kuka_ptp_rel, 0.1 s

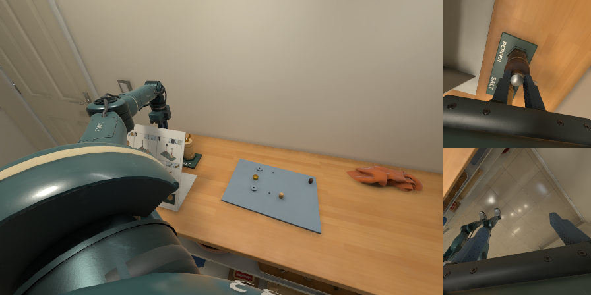R joints 135 4 110 77 41 83 110, 389 -547 1253, 0 0 -100, 0 -100 0, 110. L joints 76 76 -79 34 -90 86 85, 345 743 1028, 0 0 -100, 79 62 0, 24. Torso joints 498. Base. Head 47 37. Camera 88 62 1440, 55 58 -60, 73 -68 0

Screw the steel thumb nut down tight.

L: PTP_REL {A1 -0.50, A2 0.76, A3 0.33, A4 1.54, A5 0.09, A6 -0.47, A7 -10.70}
L: GRIP(15.9)
